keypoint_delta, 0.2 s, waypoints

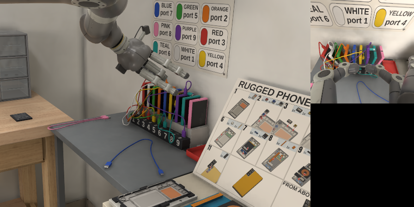R 20 250 1135, 64 62 46, 58 0 -82, 14, tips 0 -20 158, 30 125 157, 0 18 160, -30 122 159. Base. Camera 473, 1 29 96, 100 -4 0

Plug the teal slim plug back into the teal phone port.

R506492513502513480489514492t500502499i500498502m500496499r500501498 B500500500
